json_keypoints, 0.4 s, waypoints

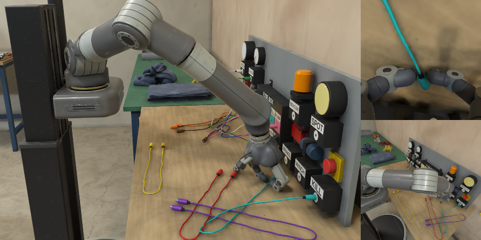R 639 -230 5, 27 18 -94, -46 89 4, 15, tips 0 -20 157, 30 125 157, 0 19 160, -30 124 157. Base. Camera 294 -1254 573, 6 95 -32, 100 -7 -1
{"arm": {"points": [605.8, -252.2, 118.2, 646.5, -245.6, 4.1, 630.5, -214.6, 5.6], "thumb": [0.0, -19.6, 156.9], "index": [30.3, 124.6, 156.6], "middle": [0.0, 18.6, 160.1], "ring": [-30.3, 124.5, 156.8]}, "base": [0.0, 0.0, 0.000]}

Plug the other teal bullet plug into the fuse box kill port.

{"arm": {"points": [605.3, -251.9, 115.4, 643.2, -240.1, 1.5, 632.2, -218.7, 2.7], "thumb": [0.0, -15.4, 158.0], "index": [30.3, 124.6, 157.5], "middle": [0.0, 10.8, 160.1], "ring": [-30.3, 123.8, 157.6]}}
